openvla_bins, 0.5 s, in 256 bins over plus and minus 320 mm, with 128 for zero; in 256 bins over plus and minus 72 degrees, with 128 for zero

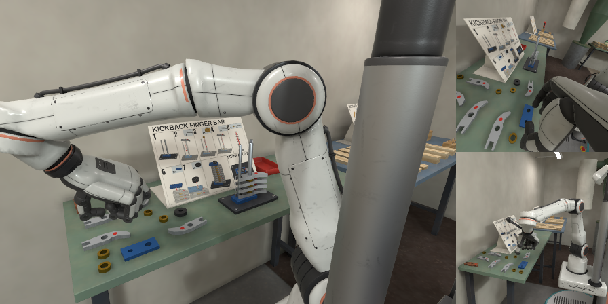R -270 150 600, -21 81 54, 89 -7 46, 23, tips 24 36 155, 24 97 156, 9 62 106, -14 57 94, -30 56 85. Base. Camera 451, 2 -95 -30

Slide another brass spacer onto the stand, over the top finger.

114 162 119 128 148 134 43 128 128 128 128 128 128 128 128 128 128 128 128 128 128 128 128 128 128
